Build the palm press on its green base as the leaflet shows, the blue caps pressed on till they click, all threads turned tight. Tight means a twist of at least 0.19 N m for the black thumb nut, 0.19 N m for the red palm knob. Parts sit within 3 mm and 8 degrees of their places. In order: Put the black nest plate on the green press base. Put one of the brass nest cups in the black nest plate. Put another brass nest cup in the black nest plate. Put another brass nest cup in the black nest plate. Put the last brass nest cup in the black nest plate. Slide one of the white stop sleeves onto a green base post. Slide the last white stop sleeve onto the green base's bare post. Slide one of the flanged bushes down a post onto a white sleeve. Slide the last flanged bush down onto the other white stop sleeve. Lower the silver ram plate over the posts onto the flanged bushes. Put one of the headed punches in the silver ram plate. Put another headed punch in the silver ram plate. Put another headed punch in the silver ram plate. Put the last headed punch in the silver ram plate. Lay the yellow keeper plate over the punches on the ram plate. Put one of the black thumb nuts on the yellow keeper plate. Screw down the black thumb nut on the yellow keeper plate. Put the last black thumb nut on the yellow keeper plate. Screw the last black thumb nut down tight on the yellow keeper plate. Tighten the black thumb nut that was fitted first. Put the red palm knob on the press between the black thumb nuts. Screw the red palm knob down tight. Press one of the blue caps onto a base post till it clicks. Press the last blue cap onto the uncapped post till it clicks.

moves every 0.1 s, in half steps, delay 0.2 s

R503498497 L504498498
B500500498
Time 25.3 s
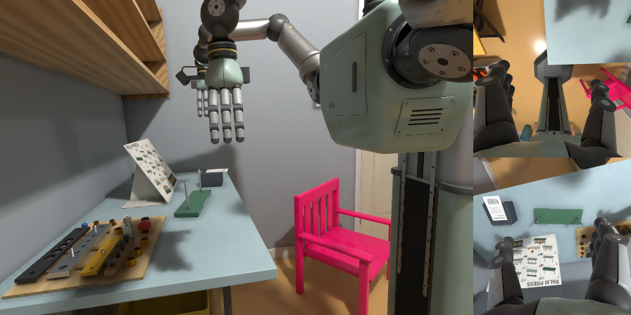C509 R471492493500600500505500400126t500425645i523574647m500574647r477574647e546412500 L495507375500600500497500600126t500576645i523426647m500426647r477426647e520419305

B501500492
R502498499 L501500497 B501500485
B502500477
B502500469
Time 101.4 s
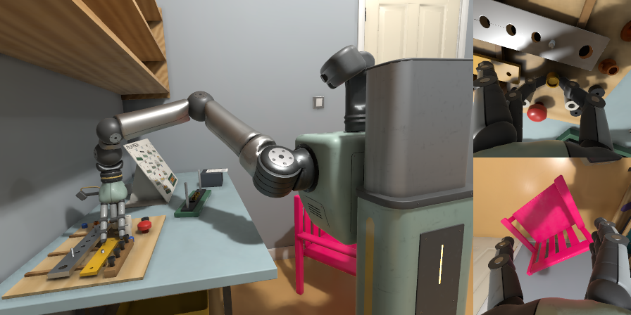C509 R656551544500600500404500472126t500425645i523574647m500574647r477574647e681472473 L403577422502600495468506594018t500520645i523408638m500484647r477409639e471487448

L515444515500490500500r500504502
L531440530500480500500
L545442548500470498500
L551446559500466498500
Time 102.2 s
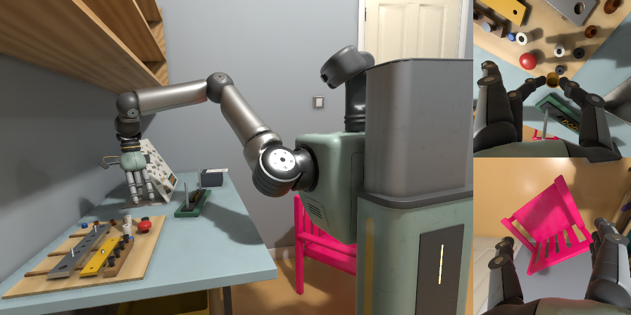C509 R656551544500600500404500472126t500425645i523574647m500574647r477574647e681472473 L418555439504600496437506577018t500520645i523410639m500484647r477413640e491471448

L554476560500462498500
L556482560500462498500
L554488560502462500500
L554500560502462500500
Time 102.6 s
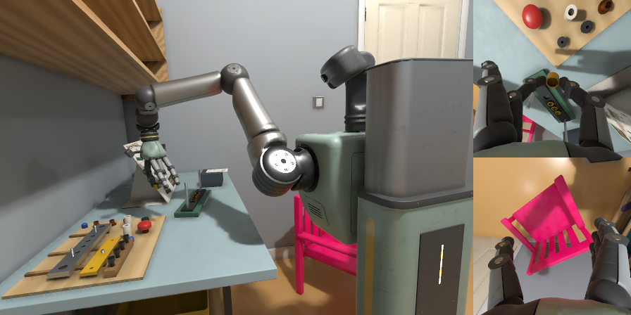C509 R656551544500600500404500472126t500425645i523574647m500574647r477574647e681472473 L430550452505600496417506556018t500520645i523410639m500484647r477413640e503467448

L553512558500462500500
L551526559500464498500
L551538557502466498500
L543550548502470500500
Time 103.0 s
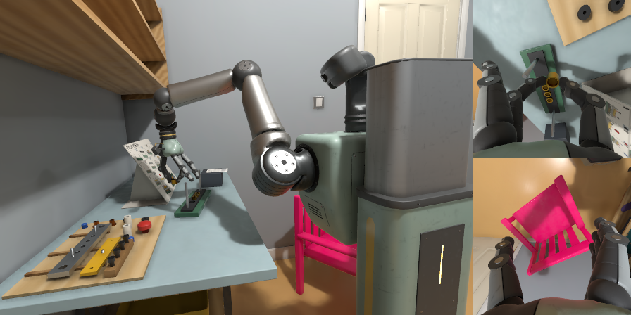C509 R656552544500600500404500472126t500425645i523574647m500574647r477574647e681472473 L442552466506600498405506530018t500520645i523410639m500484647r477413640e512466450

L535554538500476500500
L526552527500482500500e510514520
L518546519502488500500
L510534510502492500500
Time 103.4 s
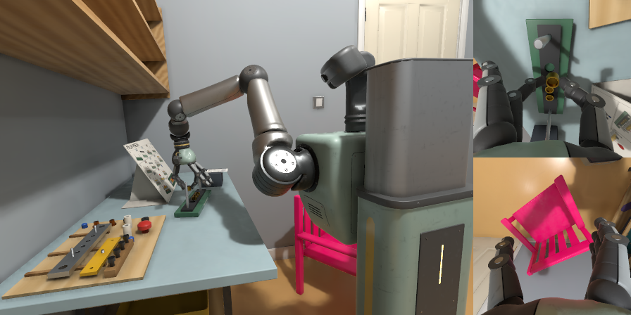C509 R656552544500600500404500472126t500425645i523574647m500574647r477574647e681472473 L450564475506600499401506511018t500520645i523410639m500484647r477413640e516469455

L505524505
L504512501500498500500
hold
hold
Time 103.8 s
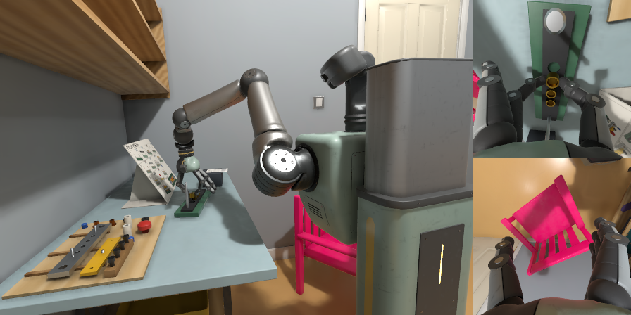C509 R656552544500600500404500472126t500425645i523574647m500574647r477574647e681472473 L452570477507600500400507507018t500520645i523410639m500484647r477413640e517471457

hold
hold
L498498498
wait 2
L499498496
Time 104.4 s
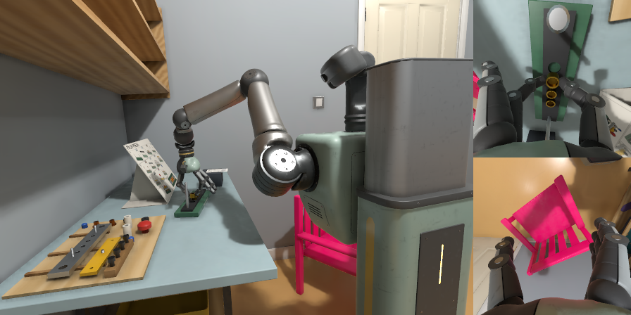C509 R656552544500600500404500472126t500425645i523574647m500574647r477574647e681472473 L452570477506600500400507507018t500520645i523410639m500484647r477413640e517471457

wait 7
L499500496
L498504492
L500506490
L500506490500500502500
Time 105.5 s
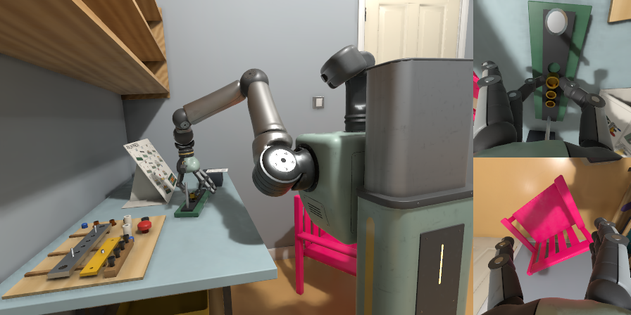C509 R656552544500600500404500472126t500425645i523574647m500574647r477574647e681472473 L452570476507600500400507507018t500520645i523410639m500484647r477413640e516471457

L499504488
L500504490
L501506494
L499506496
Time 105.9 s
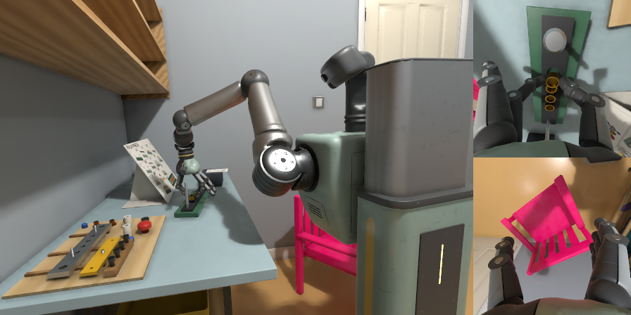C509 R656552544500600500404500472126t500425645i523574647m500574647r477574647e681472473 L451571474506600500400506507018t500520645i523410639m500484647r477413640e517471458

L500504498
L500504498
L500504498
L500506498
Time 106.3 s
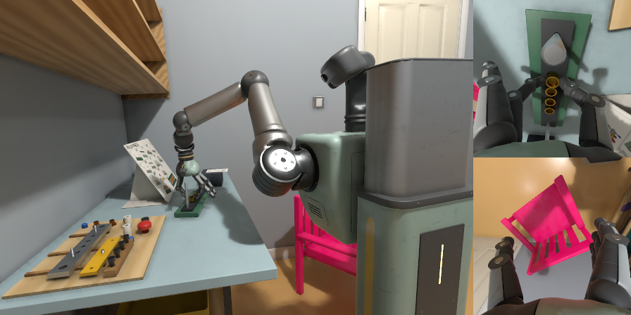C509 R656552544500600500404500472126t500425645i523574647m500574647r477574647e681472473 L451573474506600500400506507018t500520645i523410639m500484647r477413640e517472458

L502506498
hold
L500498498
hold
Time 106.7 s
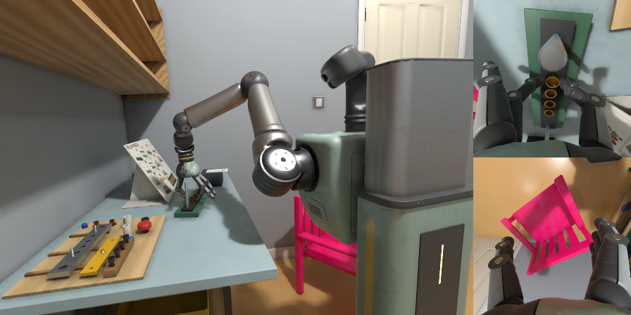C509 R656551544500600500404500472126t500425645i523574647m500574647r477574647e681472473 L451574474505600500400505507018t500520645i523410639m500484647r477413640e517472459

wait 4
L500502498
L500504498
hold
hold
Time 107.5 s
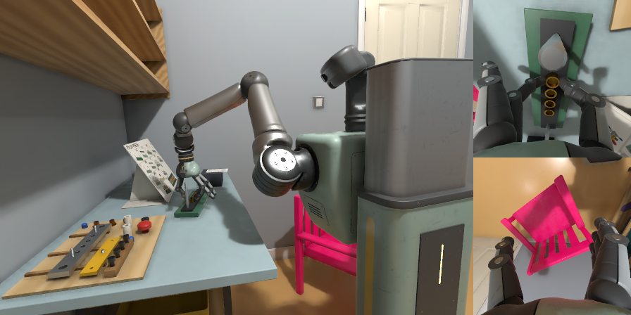C509 R656551544500600500404500472126t500425645i523574647m500574647r477574647e681472473 L451574474505600500400505507018t500519645i523410639m500484647r477413640e517472459

L500500498
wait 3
L500502498t500497499i500498498m500504499
L502504498500502500500t500499500i500499500m500501500
Lt500501500m500499500
Li500499499
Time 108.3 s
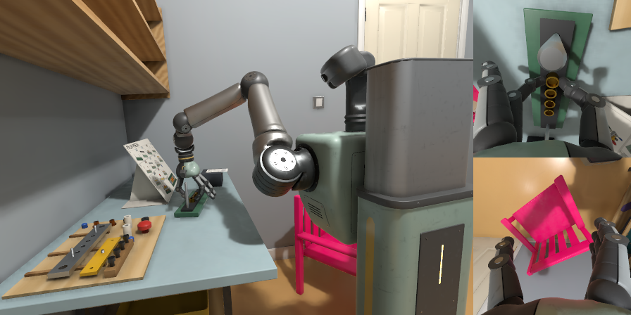C509 R656552544500600500404500472126t500425645i523574647m500574647r477574647e681472473 L451574474505600500400505507018t500519644i523411640m500483647r477413640e517472459

Lt500502500m500500499
Lt500502500i500502501m500499499
Lt500505500i500502502m500497499
Lt500506501m500496500
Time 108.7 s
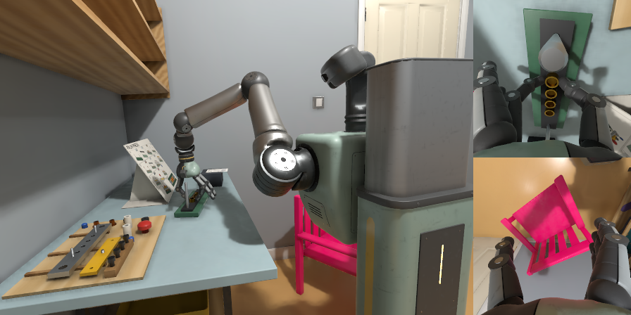C509 R656552544500600500404500472126t500425645i523574647m500574647r477574647e681472473 L451574474505600500400505508021t500520644i523410639m500481647r477413640e517473459

L499500496t500507501m500497500
L494484493500498498500i500499500m500499500
L490464490500496500500t500503500i500494496m500499500r500496497
L482442483500496500500t500499500i500491494r500491494
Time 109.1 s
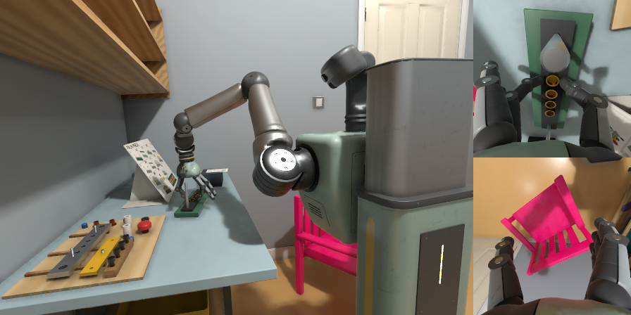C509 R656552544500600500404500472126t500425645i523574647m500574647r477574647e681472473 L451574474505600499400506508028t500524644i523412641m500478646r477413640e517472458

L474428475500494500500i500494496r500490493
L461426461500492500500i500495496r500492495
L446428448500492500500i500496496r500494495
L435448436500490498500i500494495r500495496
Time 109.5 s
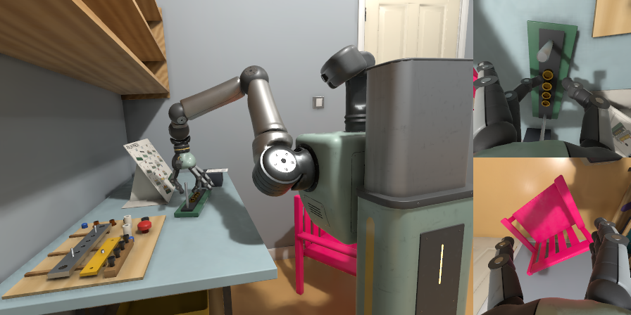C509 R656551544500600500404500472126t500425645i523574647m500574647r477574647e681472473 L447560470505600500400505504030t500525644i523406636m500478646r477405634e515466451

L427470428500488498500i500493494r500496497
L423496425500486500500
L423516426500486500500r500499499
L425532426500486500500
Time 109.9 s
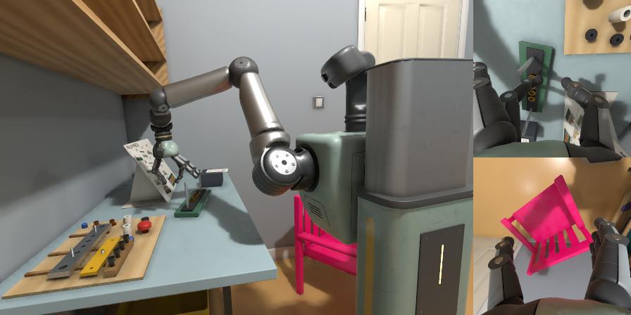C509 R656551544500600500404500472126t500425645i523574647m500574647r477574647e681472473 L430551454506600500400506494029t500524644i523399630m500478646r477397629e502464443

L430540431500488500500
L440542441500490502500r500498498
L450540449500492502500r500498498
L463534461500494502500
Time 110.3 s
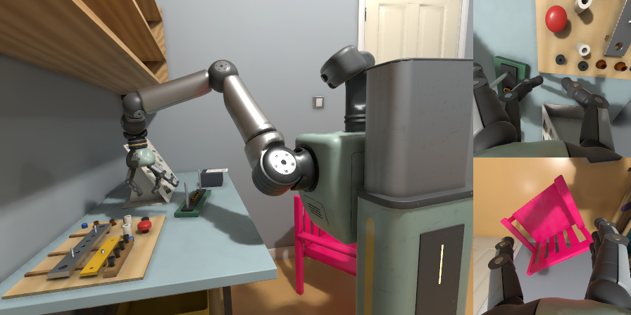C509 R656551544500600500404500472126t500425645i523574647m500574647r477574647e681472473 L416558441507600501401507486029t500524644i523397629m500478646r477401633e486468439

L469528468498494502500
L479518478
L487512486500498500500r500497498
L494506493r500495496
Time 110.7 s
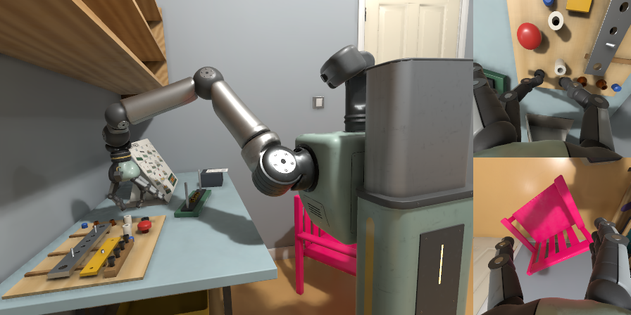C509 R656551544500600500404500472126t500425645i523574647m500574647r477574647e681472473 L408565433506600501402506481029t500524644i523397629m500478646r477402633e478472437

Lr500496496
Lr500497497
Lr500498498
Lr500496496
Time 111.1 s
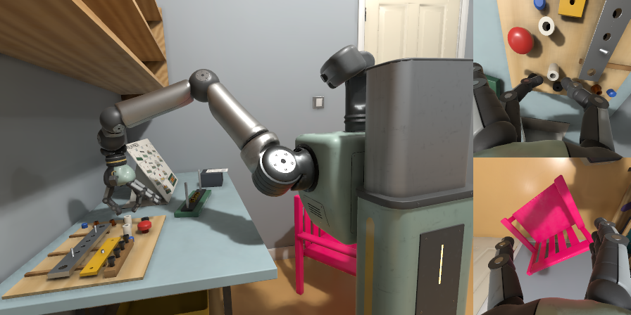C509 R656551544500600500404500472126t500425645i523574647m500574647r477574647e681472473 L406567432506600501402506481029t500524644i523397629m500478646r477400631e477473437

Lr500496496
Lr500497497
L504498499
Lr500498498
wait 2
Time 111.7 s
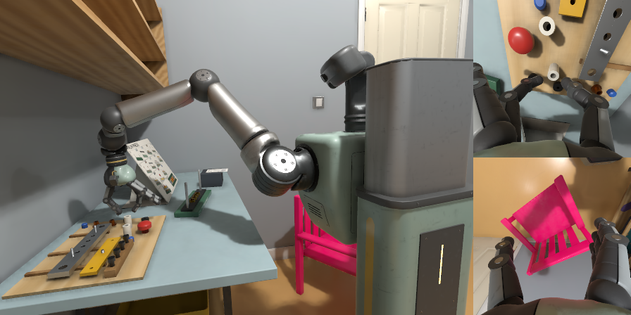C509 R656551544500600500404500472126t500425645i523574647m500574647r477574647e681472473 L407567432506600501402506481029t500524644i523397629m500478646r477401632e477473437

hold
Lr500497498
hold
Lr500496496
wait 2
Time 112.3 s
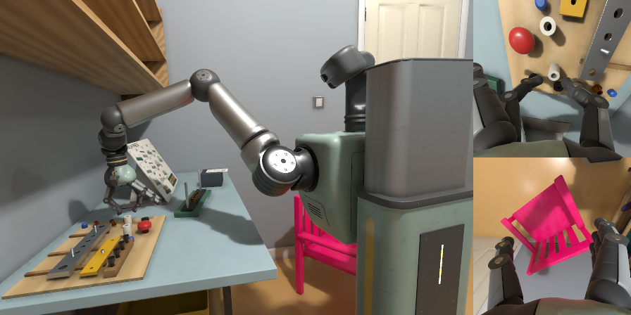C509 R656551544500600500404500472126t500425645i523574647m500574647r477574647e681472473 L407567432506600501402506481029t500524644i523397629m500478646r477400631e477473437

L500512498
L498526498
L500534498e491512506
L502534498
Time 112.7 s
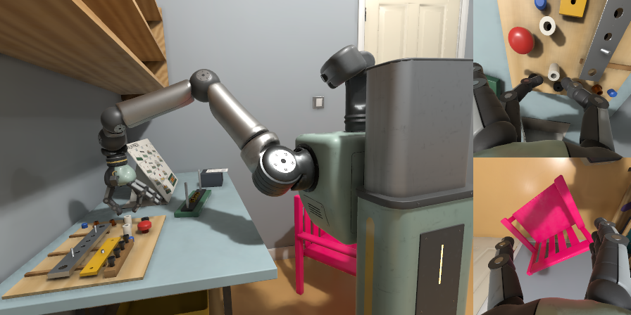C509 R656551544500600500404500472126t500425645i523574647m500574647r477574647e681472473 L406569432506600501402506481029t500524644i523397629m500478646r477398629e476474438

L502526498
L502518498
hold
hold
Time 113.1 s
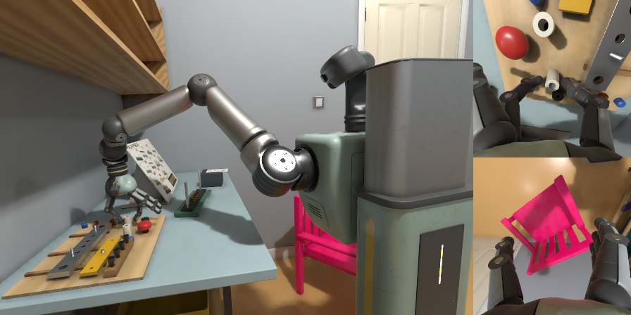C509 R656551544500600500404500472126t500425645i523574647m500574647r477574647e681472473 L406575432506600501402507481029t500524644i523397629m500478646r477398629e474476439

hold
Lt500498500m500503500
Lt500496500m500505500
hold
Lt500496500m500505500
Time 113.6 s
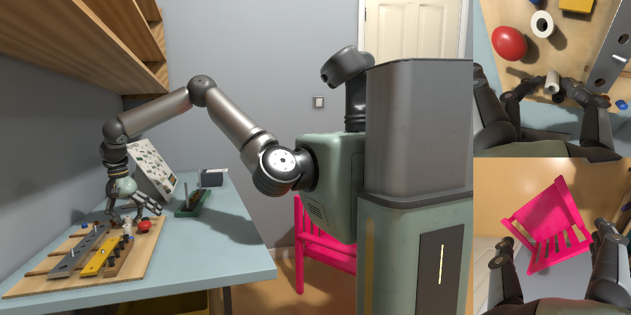C509 R656551544500600500404500472126t500425645i523574647m500574647r477574647e681472473 L406576432506600501402506481027t500524644i523397629m500479646r477398629e474476439

Lt500496500m500504500
Lt500496500
Lt500499500
Lt500497499i500504503m500507497r500503503
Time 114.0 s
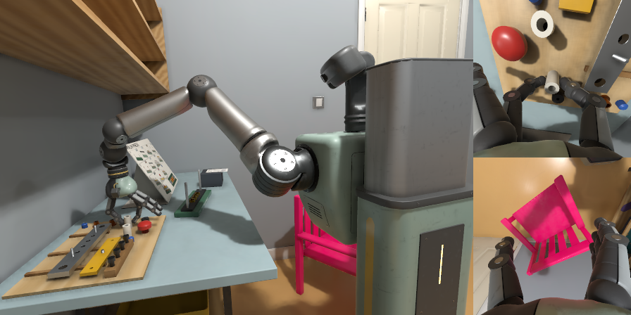C509 R656551544500600500404500472126t500425645i523574647m500574647r477574647e681472473 L406576432506600501402506481019t500520645i523397629m500483647r477398629e474476439

Li500506505r500505504
Lt500496499i500506505m500508498r500506505
Li500506505r500506505
Li500506505m500506499r500506505
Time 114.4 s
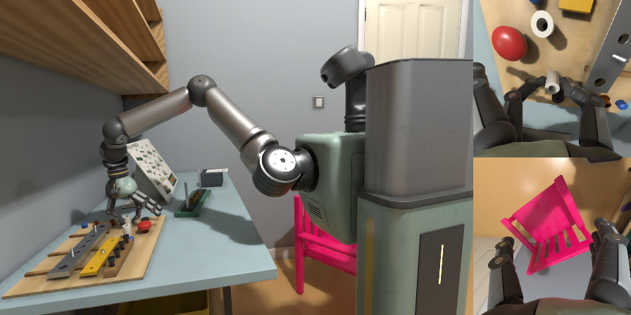C509 R656551544500600500404500472126t500425645i523574647m500574647r477574647e681472473 L406576432506600501402506481017t500520645i523401632m500485646r477401632e474476439

Li500507505m500506498r500507505
L500492500
L502478500i500502501r500504503
L508460507i500502501r500504503
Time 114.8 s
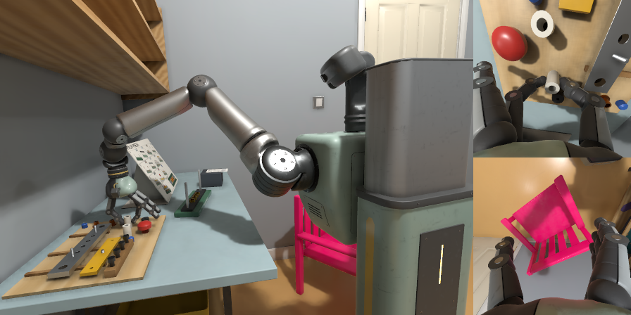C509 R656551544500600500404500472126t500425645i523574647m500574647r477574647e681472473 L406576432506600501402506481017t500519645i523408638m500485647r477408637e474476439

L515448521
L525442540500504500500i500503502r500501500
L533436558500506500500
L539438569500506500500
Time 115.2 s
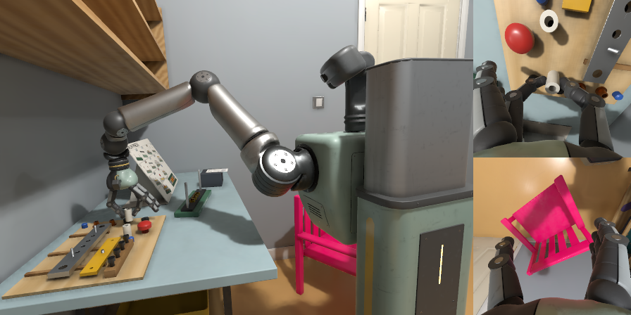C509 R656551544500600500404500472126t500425645i523574647m500574647r477574647e681472473 L408567435506600501402506481017t500520645i523411639m500485647r477412640e480471438

L545442578500508500500r500501501
L549452584502508500500
L549460586502508500500
L551466587500508498500
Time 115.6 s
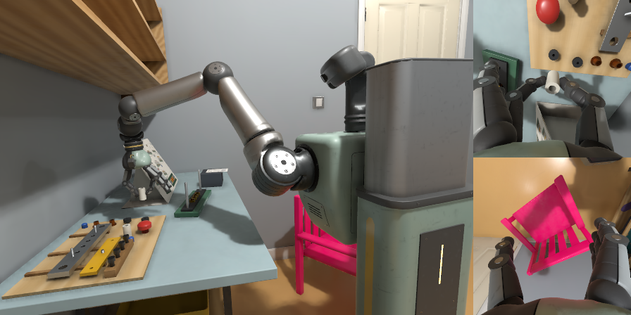C509 R656551544500600500404500472126t500425645i523574647m500574647r477574647e681472473 L417554451506600501401506487017t500520645i523413641m500485647r477412640e491466440

L552472589500508498500r500499499
L552476591502508500500
L552480591502508500500
L552484589500508500500r500501500
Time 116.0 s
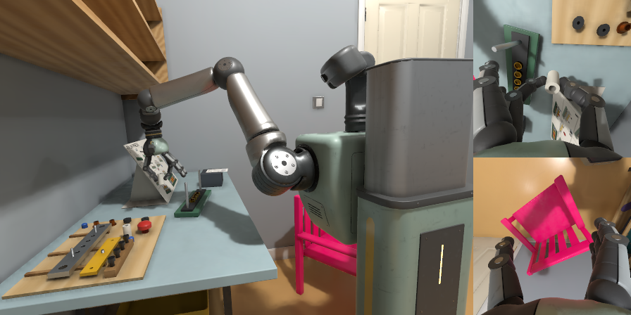C509 R656551544500600500404500472126t500425645i523574647m500574647r477574647e681472473 L429548471506600500400506492017t500520645i523413641m500485647r477413641e498464441

L553488593500510500500
L552492591502510498500
L549494588502508498500
L546496580502506500500e494520528
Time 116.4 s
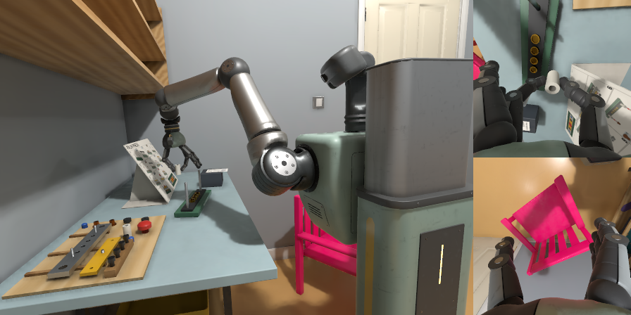C509 R656551544500600500404500472126t500425645i523574647m500574647r477574647e681472473 L440545491506600499400506499017t500520645i523413641m500485647r477413640e500465444

L542496571502506500500e493526534
L535498558500506500500e488524529
L526500546500504500500e486520519
L519498533502504500500
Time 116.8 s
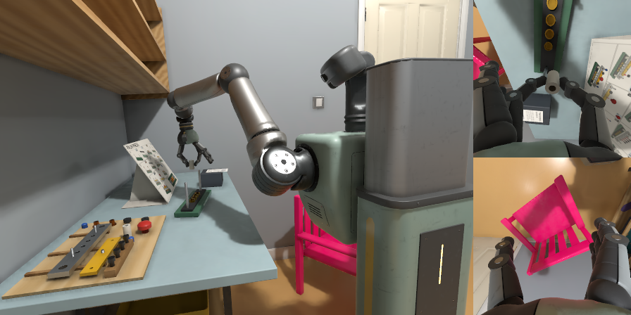C509 R656552544500600500404500472126t500425645i523574647m500574647r477574647e681472473 L450544509506600499400506504017t500520645i523413641m500485647r477414640e499469450

L512498520
L508498510
hold
hold
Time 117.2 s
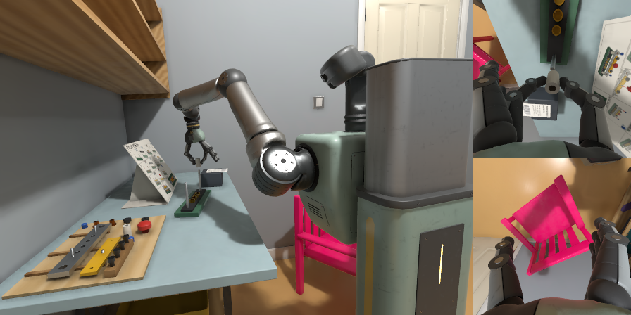C509 R656551544500600500404500472126t500425645i523574647m500574647r477574647e681472473 L454544515506600499400506507017t500520645i523413641m500485647r477414640e498471451

L500498498
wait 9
L499500496
hold
hold
hold
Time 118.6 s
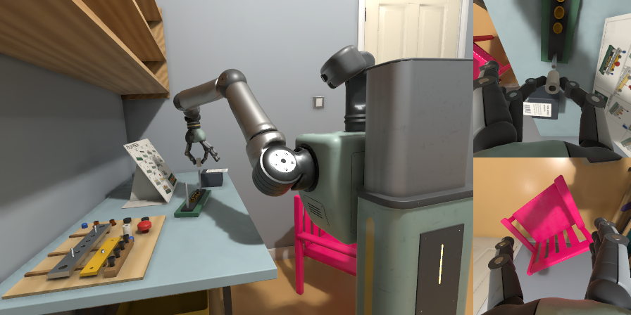C509 R656551544500600500404500472126t500425645i523574647m500574647r477574647e681472473 L454544516506600500400506506017t500520645i523413641m500485647r477414640e498471451

L501500496
L500502492
L499502488
L499504486
L499504488500500502500
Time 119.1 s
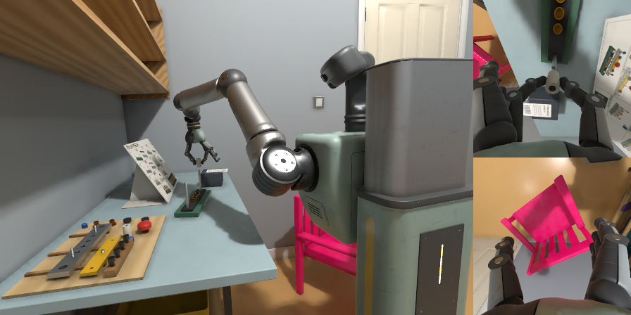C509 R656552544500600500404500472126t500425645i523574647m500574647r477574647e681472473 L454544515506600500400506506017t500520645i523413641m500485647r477414640e499470451

L500504490
L500504490
L501506494
L499506496
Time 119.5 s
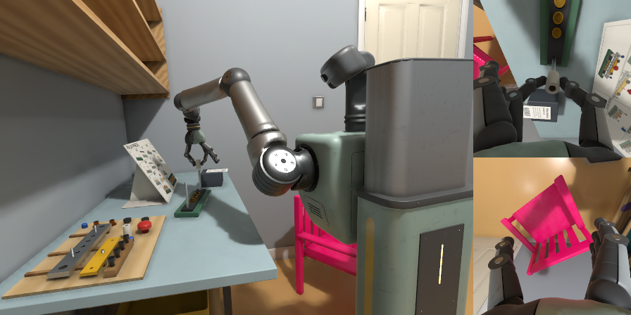C509 R656552544500600500404500472126t500425645i523574647m500574647r477574647e681472473 L454545513505600500400505507017t500520645i523413641m500485647r477414640e502470452

L499506496
L500504498
L502504498
L502504498
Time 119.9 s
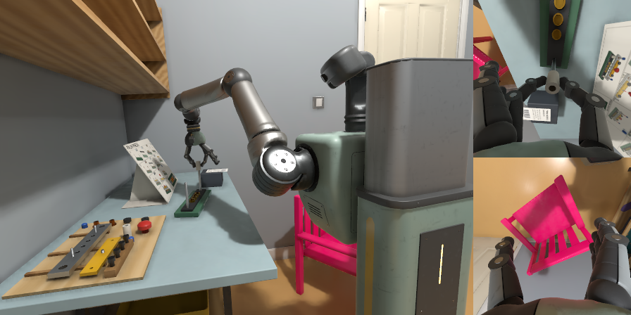C509 R656551544500600500404500472126t500425645i523574647m500574647r477574647e681472473 L454547512505600500400505506017t500520645i523413641m500485647r477414640e502470453

L500504498
L500504498
L500504498
hold
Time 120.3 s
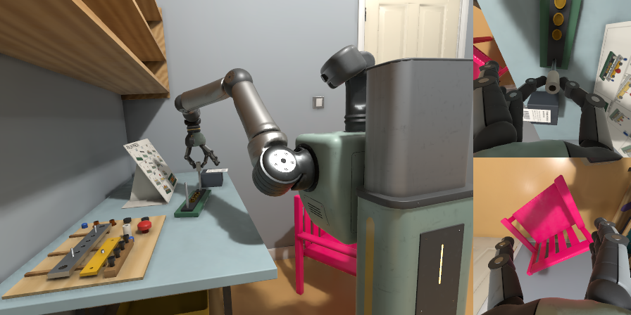C509 R656552544500600500404500472126t500425645i523574647m500574647r477574647e681472473 L454548512505600500400505506017t500520645i523413641m500485647r477414640e503470453

hold
hold
L500510498
L500524498
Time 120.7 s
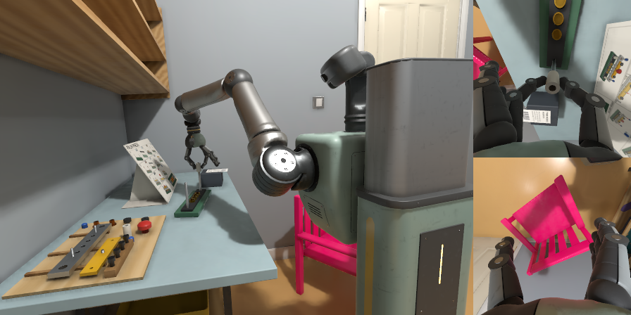C509 R656552544500600500404500472126t500425645i523574647m500574647r477574647e681472473 L454549512505600500400505507017t500520645i523413641m500485647r477414640e503471453

L500540498498500500500
L500550498e511528534
L500558498498500500500e515536542
L500560498
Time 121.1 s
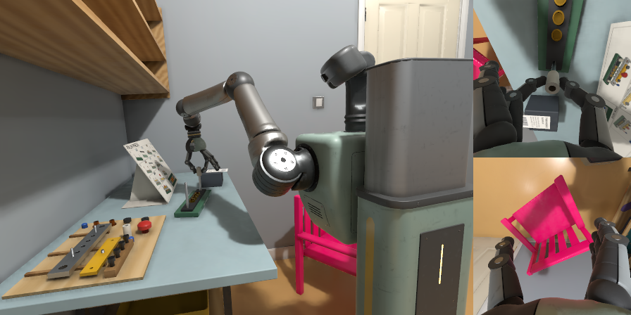C509 R656551544500600500404500472126t500425645i523574647m500574647r477574647e681472473 L454557513505600499400505507017t500519645i523413641m500485647r477414640e505474458

L500550498498500500500
L499540496
L499528496498500500500
L502518498
